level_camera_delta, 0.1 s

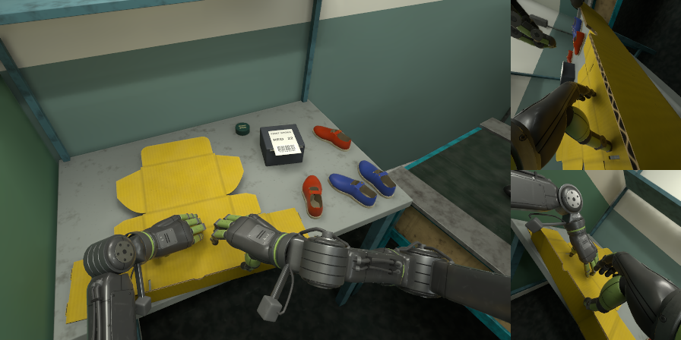R -45 552 310, -33 92 23, -73 -40 56, 61, tips 14 12 125, 21 87 125, 4 87 125, -12 88 122, -27 88 109. L -183 642 389, -18 85 50, -90 6 -42, 96, tips 13 12 122, 21 -101 125, 4 -106 125, -13 -107 122, -28 -104 102. Base. Camera 657, 0 71 71, 100 -1 0

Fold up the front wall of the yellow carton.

R521482520497488494503t500496500m500499500r500500500l500501499 L499502499497500502495t504496501i506510502m500500500 B500500500
